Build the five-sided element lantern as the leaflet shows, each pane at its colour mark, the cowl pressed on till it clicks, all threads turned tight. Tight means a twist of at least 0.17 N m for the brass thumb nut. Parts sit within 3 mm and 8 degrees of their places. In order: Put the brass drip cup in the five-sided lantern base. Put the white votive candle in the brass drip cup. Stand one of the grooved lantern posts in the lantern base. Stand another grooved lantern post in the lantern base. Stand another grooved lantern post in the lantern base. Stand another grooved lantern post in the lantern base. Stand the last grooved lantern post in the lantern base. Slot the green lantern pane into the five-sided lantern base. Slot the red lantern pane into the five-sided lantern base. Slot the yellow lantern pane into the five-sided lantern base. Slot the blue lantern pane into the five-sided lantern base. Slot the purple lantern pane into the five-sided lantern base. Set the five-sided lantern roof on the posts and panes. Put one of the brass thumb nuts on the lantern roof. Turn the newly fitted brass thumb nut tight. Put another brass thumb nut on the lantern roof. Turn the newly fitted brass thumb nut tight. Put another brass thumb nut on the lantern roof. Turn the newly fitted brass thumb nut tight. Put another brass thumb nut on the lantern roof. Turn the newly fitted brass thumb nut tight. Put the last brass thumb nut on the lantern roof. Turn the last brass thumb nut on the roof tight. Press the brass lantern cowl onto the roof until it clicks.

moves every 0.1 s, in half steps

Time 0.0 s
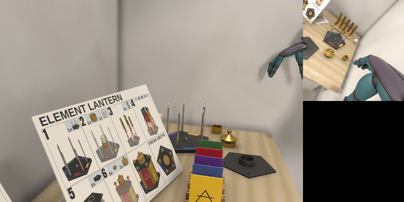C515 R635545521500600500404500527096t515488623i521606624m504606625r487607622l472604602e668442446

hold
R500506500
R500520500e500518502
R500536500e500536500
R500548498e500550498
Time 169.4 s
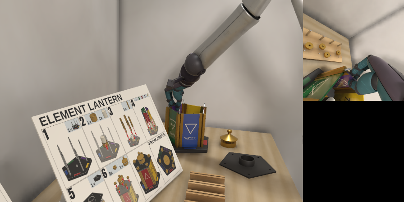C515 R527580518519595526436492576000t515539624i524553626m506553625r490542556l478542551e588469449

Rt500499500i500501500m500501500
Rt500497500i501503500m500503500
Rt500495500i500505500m500505500
Rt500492500i500509500m500508500r500500503l500498503
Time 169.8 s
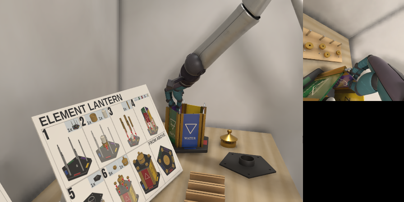C515 R527580518519595526436492576005t515536624i524556626m507557625r490542556l478542551e588469449

Rt500495500i500507500m500506500r500499504l501497505
Rr500498507l501498506
Rr500500504
Rr500500503l501500504
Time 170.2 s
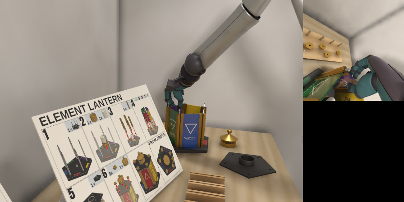C515 R527580518519595526436492576016t515531624i524563626m507563625r490541562l478539557e588469449

R502500500r500500502l500500502
Rr500500502l500500502
Rr500500502
hold
Rr500499501
R502480500
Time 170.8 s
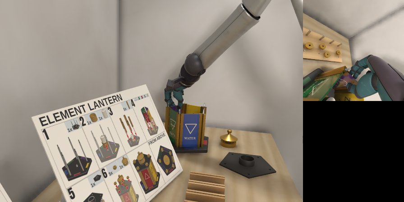C515 R527580518519595526436492576017t515531624i524563626m507563625r490541566l478539560e588469449

R502448500
R505414497498488502500t500488500i500512500m500512500
R508390489493466503500t500477500i500523500m500523500
R513390480491446503500
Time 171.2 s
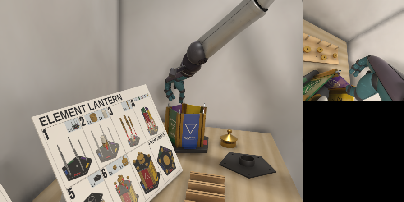C515 R527571518518595526433492574030t515525625i524570626m507570625r490540566l478539560e597463449

R517414470491440505500
R518442460491440505500
R519462454491440503500e602488534
R526484439491438503500e601496542
